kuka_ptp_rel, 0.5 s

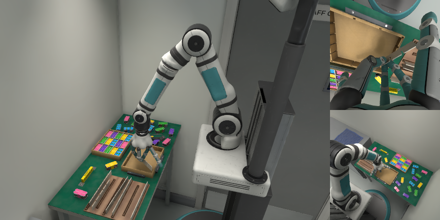R joints -2 20 134 1 25 -52, 428 15 81, 0 1 -100, 61 79 1, 3, tips 0 -7 146, 106 -35 135, 7 8 147, -7 8 147, -105 -34 135. Torso joints 684. Base. Camera 144 918 917, 17 -84 -51, -97 -22 4

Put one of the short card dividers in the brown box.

PTP_REL {A1 10.28, A2 1.24, A3 -1.83, A4 0.00, A5 0.50, A6 -30.70}
GRIP(0.0)
